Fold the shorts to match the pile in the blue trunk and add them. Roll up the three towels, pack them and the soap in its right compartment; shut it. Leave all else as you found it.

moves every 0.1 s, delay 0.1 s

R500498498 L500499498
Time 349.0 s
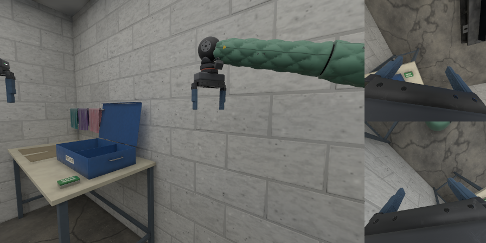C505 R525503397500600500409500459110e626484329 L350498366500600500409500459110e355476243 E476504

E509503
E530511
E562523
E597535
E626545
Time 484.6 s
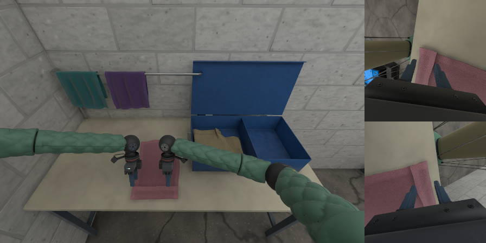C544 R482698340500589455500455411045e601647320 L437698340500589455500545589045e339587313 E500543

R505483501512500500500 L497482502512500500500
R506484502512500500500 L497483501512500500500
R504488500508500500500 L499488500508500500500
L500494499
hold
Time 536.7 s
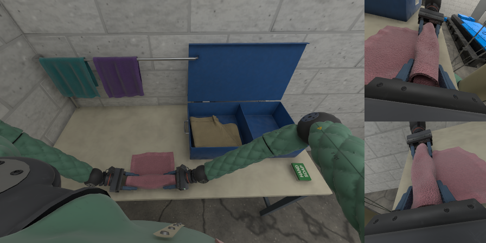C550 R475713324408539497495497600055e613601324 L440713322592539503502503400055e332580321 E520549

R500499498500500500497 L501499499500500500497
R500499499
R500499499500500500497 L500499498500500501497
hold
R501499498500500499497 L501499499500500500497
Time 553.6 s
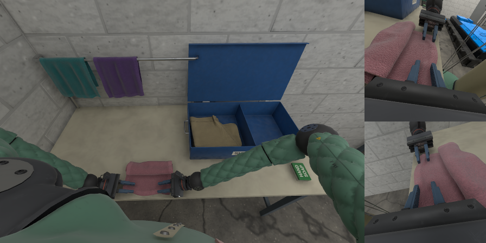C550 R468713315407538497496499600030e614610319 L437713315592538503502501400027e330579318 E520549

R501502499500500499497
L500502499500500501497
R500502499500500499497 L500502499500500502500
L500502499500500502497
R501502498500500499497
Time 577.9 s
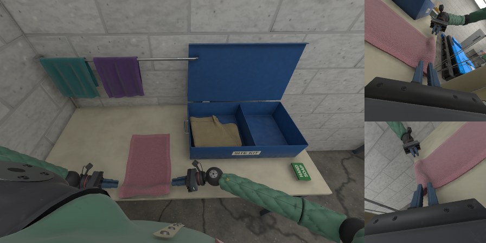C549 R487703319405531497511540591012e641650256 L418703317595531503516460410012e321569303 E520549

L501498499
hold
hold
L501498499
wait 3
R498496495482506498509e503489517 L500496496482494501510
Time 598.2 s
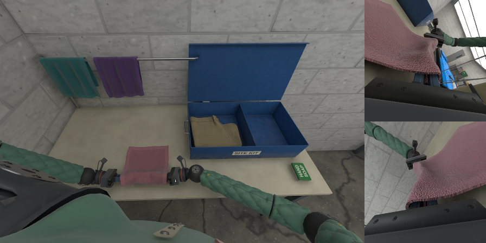C550 R464703325402518497509563577009e622661262 L433703323598518503514437424009e324581304 E520549

R501509491518496494500 L500509492517504508500
R502510491517495493500 L500509491517504508500
R502509492516495493500 L500508491515504508500
R501506494511497495500 L501506493510503505500
hold
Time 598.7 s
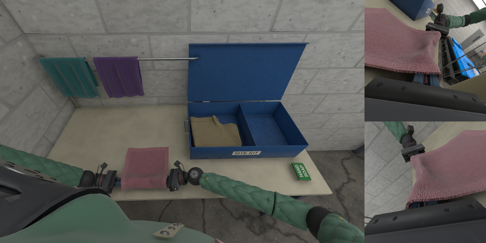C550 R465709321405530497509537593009e624658265 L433708320595530503515463408009e323581303 E520549

hold
hold
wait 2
R501499499500500500507 L500498499500500500507
hold
hold
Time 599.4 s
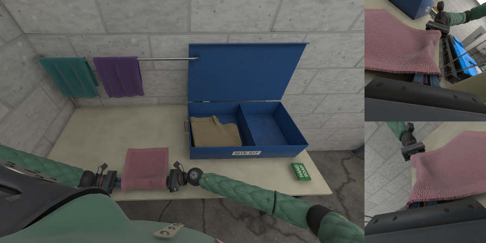C550 R464709321405531497509536593009e625657267 L433709320595531503514464408009e323581303 E520549

hold
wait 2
R501498499 L499499499
R506496499 L494497499
R512495499 L489495498
R517494499e510495497 L486493498
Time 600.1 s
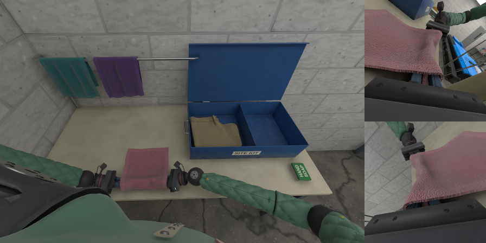C550 R466708321405531497509536593016e625657266 L432708320595531503514464408016e323580303 E520549

R517494499e510495497 L485493498
R516493500e509495497 L485493498
R515494499e509496497 L485494498
R516493500e509495496 L485494498
R516493500e508496496 L485494498
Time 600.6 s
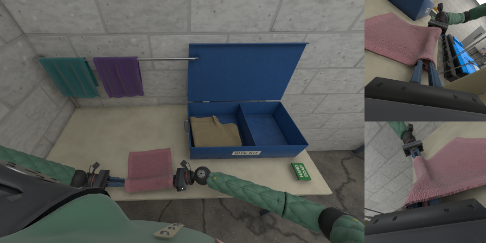C549 R474706321405531497509536593016e632654264 L423705319595531503514464408016e321574302 E520549

R516493500e509496496 L486494498
R516494499e509496496 L485494498
R515494499e508496496 L485493498
R515495499e507496496 L486493498
R510496499e504498498 L492496498
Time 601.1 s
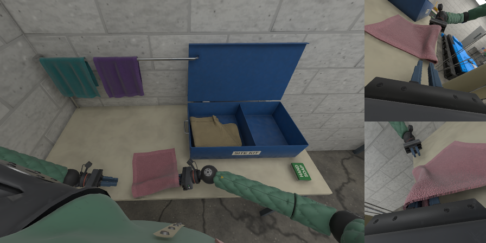C550 R482703321405531497509536593016e638651261 L416703319595531503514464408016e320569301 E520549

Re499500501
hold
hold
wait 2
R500496497482506499509 L501495498482494501509
R499493496463513497517e507477529 L502492496463487502517
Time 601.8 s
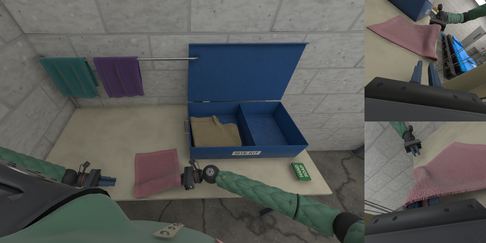C550 R483703321405531497509536593016e639650259 L414703319595531503514464408016e320568301 E520549

R499490495454516496500 L502491495454484502500
R500491495453516495509 L503491495454483501509
R500492494454517495500 L502491495454483502500
R499491495455517496508 L502491495454483502509
R499493496453518497500 L501493496453482501500
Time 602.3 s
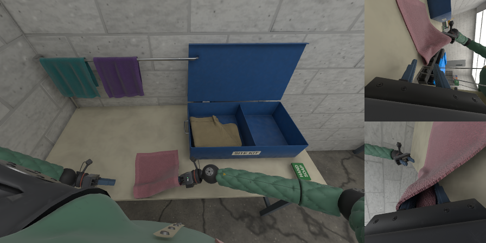C550 R483699319407535497532586539042e644635276 L415699317593536503534414462042e319563300 E520549

R500496497454518498509 L501496497455481499508
R500497498455518498500 L501497498455481499500
R500498498454518498509 L501498498454481499509
R501499499454518498500 L501499499454482499500
R501499499454518499508 L500499499454481498508
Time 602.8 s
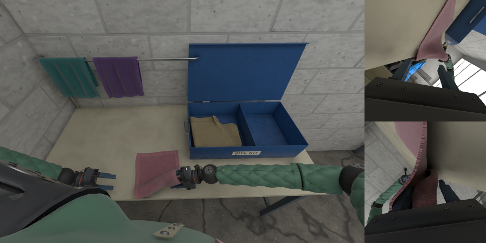C550 R482698318407537498534582453068e643623290 L415698316593538503532418548068e319560300 E520549

R500498499455518499500 L500499499455481498500
R500499498455518499509 L500498498454482499509
R501498499456517499500 L501498498455482499500
R501499499455518499500 L501499499455482499500
R497498499454518498500 L504499499454481498500
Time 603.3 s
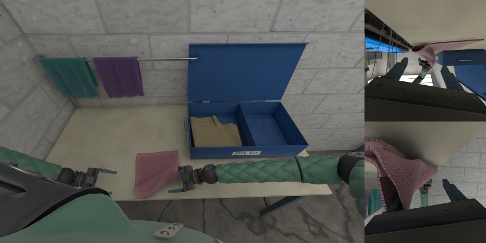C550 R482698318407537497510517402085e641616296 L415698316593538503504482598085e319560300 E520549

R494499498454518498500 L507499500453481498500
R492499499455518499500 L509499499454481499500
R493499499455518499500 L509499499455482499500
R492498499455518499500 L509498498454481499500
R492498498456518499500 L509498499455482498500
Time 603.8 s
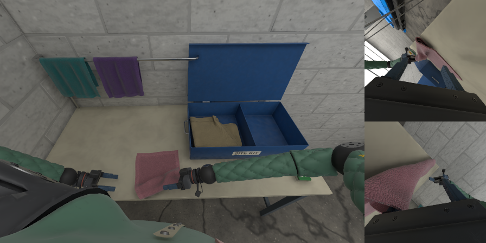C550 R480698318407537497478439424085e637612303 L418698316593538503473560575085e319561300 E520549

R492499497455518498500 L509498499455481498500
R492499498454518498500 L509498499454481499500
R492498499455518499500 L509498499454482499500
R492499498454519499500 L509499499454481498500
R492499498454518499500 L509499499454481499500
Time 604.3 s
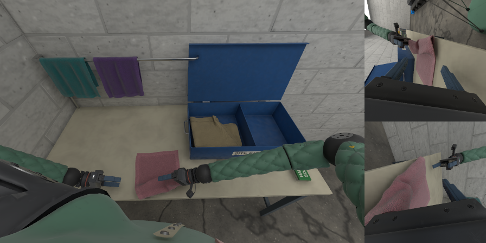C550 R475698318407537497462407500085e632609309 L423698317593538503462593498085e319563300 E520549

R492498499454518499500 L508498499454481499500
R492498499455518498500 L508498499454482498500
R492499498456518498500e483491516 L509499498455482498500
R494499498465515499500 L508499499464485499500
R496499498472512499500 L506498499472488500500
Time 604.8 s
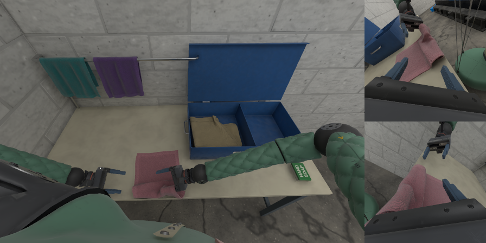C550 R471698318407538497474442577085e625605316 L427698317593537502479558422085e320565300 E520549

R497498499477509500500 L505498498477490499500
R497499499479508500500 L504499498479491499500
R497501498486506499500 L504501498486494500500e503505506
R498502498494503499500 L503502499493498500500e503503508
R499503498498501500500 L504504500497499500500
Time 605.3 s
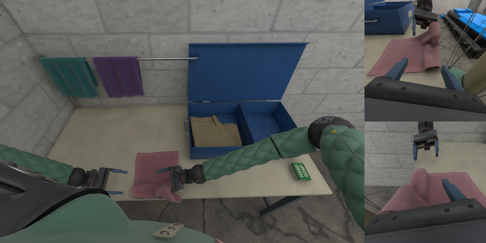C550 R469698318407538497489479597085e621602320 L429698316593538503495521402085e320566301 E520549

R499503499 L503505499497499501500
R498503499499501500500 L503505499498499501500e505507510
R498504498498501499500 L502504499498499501500e505505510
R497507497497501499500 L504507499497499500500e506508512
R495509498496501499500 L505511499496498501500e508511515
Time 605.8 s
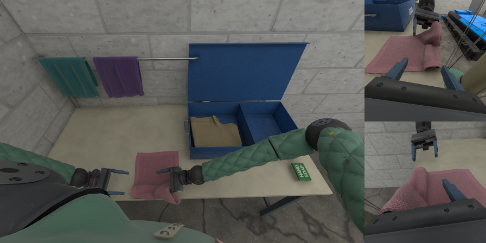C550 R468700318408538497490483598085e620604320 L430700317592538503496517402085e321567303 E520549

R496509498497501499500 L505510498497499501500
hold
hold
R500498498
hold
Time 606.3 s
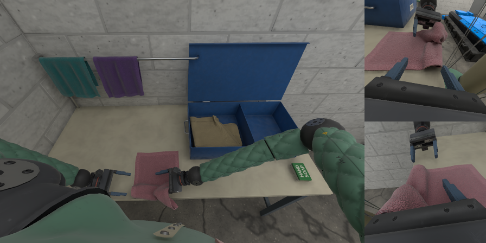C550 R467704317408539497491487599085e617605320 L432703316592539503497513401085e323570307 E520549

hold
hold
L500500500
hold
hold
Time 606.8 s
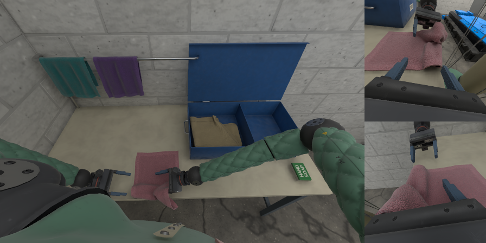C550 R466704318408539497491487599085e617605321 L431704317592539503497513401085e323570307 E520549

hold
L508499504500500500497
L515499511501500500500
L520499515
L519499516502500500497
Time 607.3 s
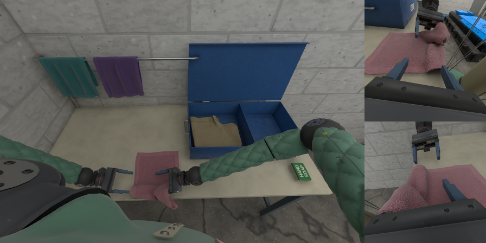C550 R466704318408539497491487599085e617605321 L435704320592539503497514401082e324572309 E520549

L518500514502501500500e509508515
L517501513501501500497e510509516
L514504509499499500500e511509517
L511508503496498500497e511510517
L510511500495498500500e512512517
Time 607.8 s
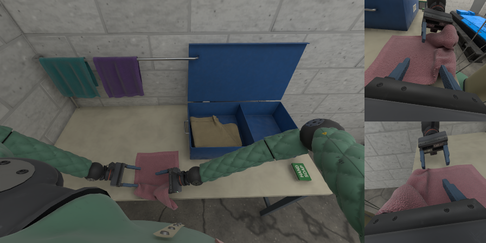C550 R466704318408539497491487599085e616605320 L443706326592539503497514401073e328576315 E520549

L509512500495498500497e513512518
L506509499496498500500e511510514
L504506499497498500497e508506511
L503506498
L502505499498499501497
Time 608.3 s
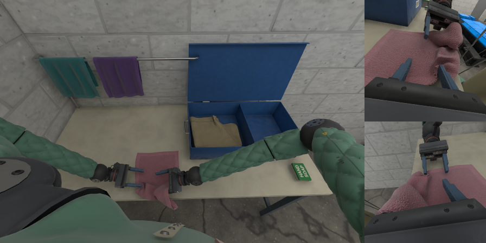C550 R466704318408539497491487599085e616605320 L446711327592539503500506400067e333580321 E520549

L502506499498499501500
L502507500499499501497e508506510
L502506500
L502505500501499501497
hold
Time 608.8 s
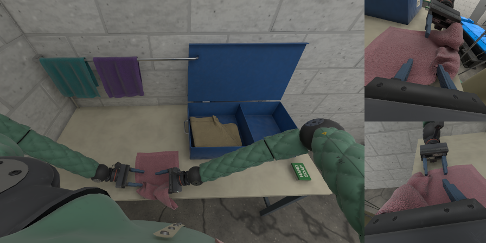C550 R466704318408539497491487599085e616605321 L447712327593538502501501400058e335581324 E520549

L501505500503500502497
hold
L501505501503499502497
hold
L501505501503499503497
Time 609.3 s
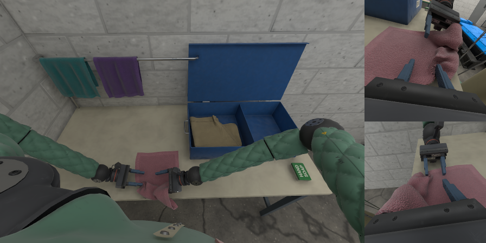C550 R466704318408539497491487599085e616605321 L447712327593537501501501400053e335582325 E520549

hold
L500505501503499503497
hold
L500505501503499502497
hold
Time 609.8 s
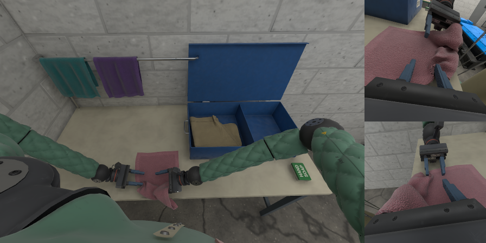C550 R466704318408539497491487599085e616605321 L447712327593537501501500400046e335582325 E520549

L500504502503500503497
hold
L500505501503499503497
hold
L500505501503499502497
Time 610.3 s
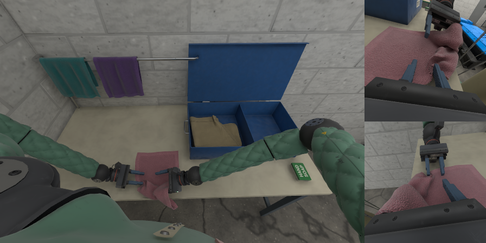C550 R466704318408539497491487599085e616605321 L447712327593537501501501400042e335582325 E520549

hold
L500505501503500503497
hold
L500505501503499503497
hold
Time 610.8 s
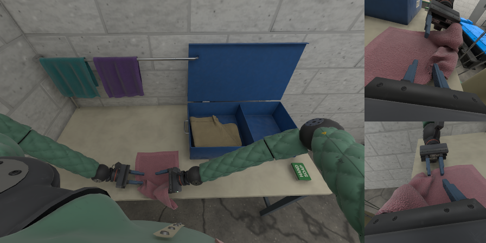C550 R466704318408539497491487599085e616605321 L447712327593537501501501400035e335582325 E520549

L500505500502499503497
hold
L499505501502500503497
hold
L500505501503499502497
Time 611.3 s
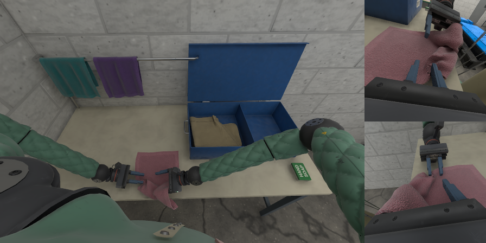C550 R466704318408539497491487599085e616605321 L447712327593537501501501400030e335582325 E520549

hold
L499505500502500503497
L500505500502500503500
L500505500502499503497
hold
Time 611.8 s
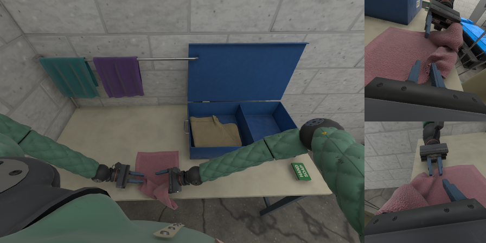C550 R466704318408539497491487599085e616605321 L447712327593537502501502400023e335582325 E520549

L499505501502500503497
hold
L499505501502500502497
hold
L500505500502499503497
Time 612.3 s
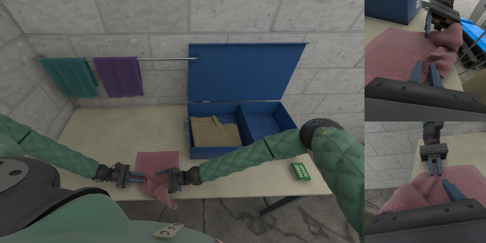C550 R466704318408539497491487599085e616605321 L447712327593537502501502400019e335582325 E520549

hold
L499505500502499503497
hold
L500505501501500502497
hold
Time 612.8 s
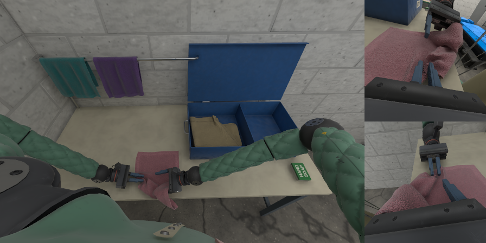C550 R466704318408539497491487599085e616605321 L447712327593537502502502400012e334582324 E520549

L499505501501499503497
L499505500
hold
L499504500502500503497
hold
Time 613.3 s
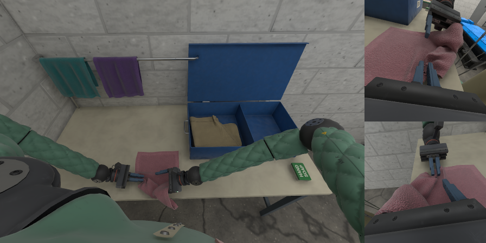C550 R466704318408539497491487599085e616605321 L447712327593537502502502400008e334582324 E520549

hold
R510499499502499498500 L500504500
R520499499504498496500
R526500500505498495500
R525500499505498494500
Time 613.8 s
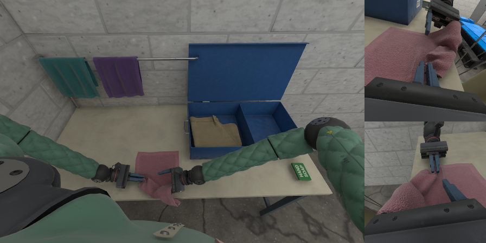C550 R471704318410542497489484598085e619603321 L447712327593538502501503400008e335582324 E520549

R524499499505498494500
R524499499505497495500
R522499500504498497500
R520498499502499498500
R520498498501499499500
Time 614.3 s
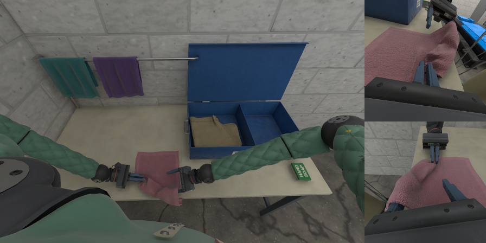C550 R483704319413550497484477596085e628598318 L447712327593538502501503400008e334582324 E520549

R521497500502499499500
R521498500
R521498499501499499500
R520497498501499499500
R520497499501499499500
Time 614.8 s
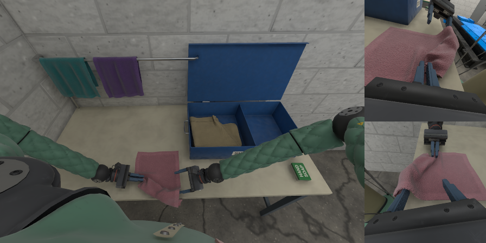C550 R494703319414552497482475595085e631589318 L447712327593538502501503400008e334582324 E520549

R521498499501499499500
R519497501502499499497
R508492505501500501500
R497487511500500504500
R490484515500500505497
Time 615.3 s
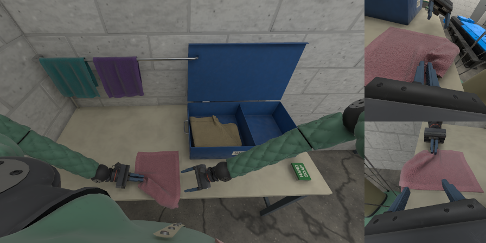C550 R501701321414551498482474595082e634581319 L447712327593538502501503400008e334582324 E520549

R489484514500500505500
R489483514500500505497
R490485513500500504500
R494490509500500503497
hold
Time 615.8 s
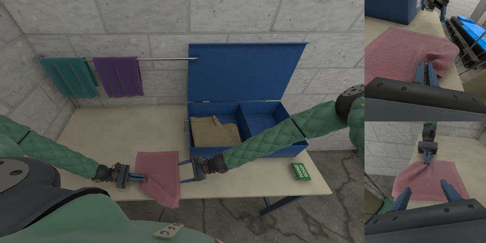C550 R496694328410544497483473595073e627574325 L447712327593538502501503400008e334582324 E520549

R501498499500500500497
hold
R500499498500500500497
hold
R500499499501500500497
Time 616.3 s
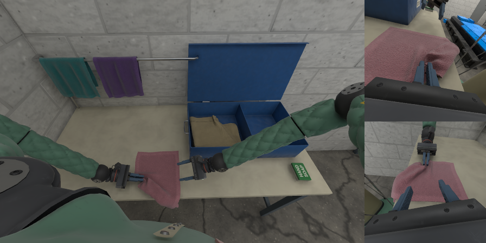C550 R495693329410544497483473595067e626573326 L447712327593538502501503400008e334582324 E520549

hold
R501499499500500500497
hold
R500499499500500500497
hold
